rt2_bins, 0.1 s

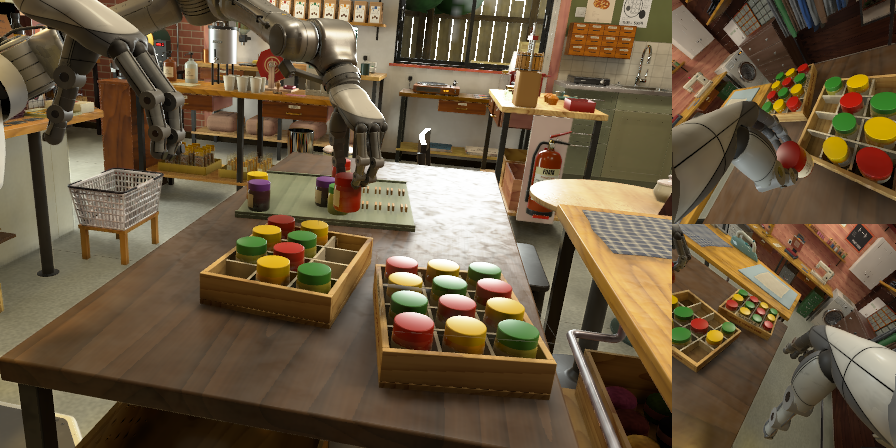R 617 -292 253, 0 0 -100, 100 0 0, 104, tips 9 -10 133, 25 112 135, 6 113 135, -11 113 131. L 789 115 141, -1 0 -100, -74 67 1, 37, tips 14 -23 134, 26 -77 135, 7 -74 135, -11 -47 60. Base. Camera 938 -800 365, -17 93 -32, 98 20 6

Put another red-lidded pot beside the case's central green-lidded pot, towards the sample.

0 128 128 128 128 128 128 0 128 128 128 128 128 128 128 128 128 128 128 128 130 109 128 127 129 127 201 128 128 127 128 128 128 128 128 128 128 128 128 128 128 128
